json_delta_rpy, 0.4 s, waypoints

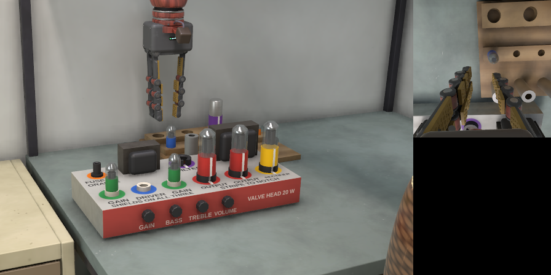R 820 139 121, -1 1 -100, 0 -100 -1, 34. Base. Camera -405 690 505, 84 -44 -32, -46 -89 3

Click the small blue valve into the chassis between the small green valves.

{"arm": {"position": {"x": 26.1, "y": -23.3, "z": -17.4}, "rotation": {"roll": -0.1, "pitch": -0.2, "yaw": 0.0}}, "base": {"forward": 0.0, "left": -0.1, "turn_left": 0.0}}
